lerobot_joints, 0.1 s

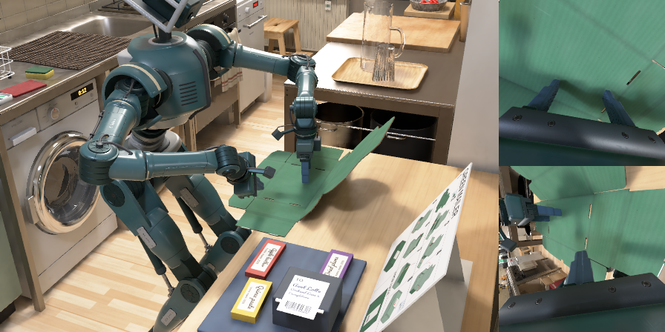R joints 74 73 -88 118 -65 47 12, 396 -174 881, 10 71 -70, 32 -68 -65, 0. L joints 78 21 -88 94 -104 88 -92, 459 42 826, 5 0 -100, -26 96 -1, 80. Torso joints 331. Base. Camera 945 -1433 1682, -37 80 -47, 91 40 -2
{"right_j1.pos": 74.2, "right_j2.pos": 73.2, "right_j3.pos": -87.8, "right_j4.pos": 118.2, "right_j5.pos": -64.5, "right_j6.pos": 47.0, "right_j7.pos": 12.2, "right_grip.pos": 0, "left_j1.pos": 78.1, "left_j2.pos": 21.0, "left_j3.pos": -87.9, "left_j4.pos": 93.5, "left_j5.pos": -103.7, "left_j6.pos": 87.6, "left_j7.pos": -92.2, "left_grip.pos": 72, "t1.pos": 330.5, "forward.pos": 0.0, "left.pos": 0.0, "turn_left.pos": 0.0}

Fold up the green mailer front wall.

{"right_j1.pos": 73.6, "right_j2.pos": 75.5, "right_j3.pos": -92.2, "right_j4.pos": 126.9, "right_j5.pos": -70.0, "right_j6.pos": 41.0, "right_j7.pos": 24.1, "right_grip.pos": 0, "left_j1.pos": 76.3, "left_j2.pos": 20.7, "left_j3.pos": -88.3, "left_j4.pos": 90.7, "left_j5.pos": -102.9, "left_j6.pos": 86.6, "left_j7.pos": -93.6, "left_grip.pos": 72, "t1.pos": 330.2, "forward.pos": 0.0, "left.pos": 0.0, "turn_left.pos": 0.0}
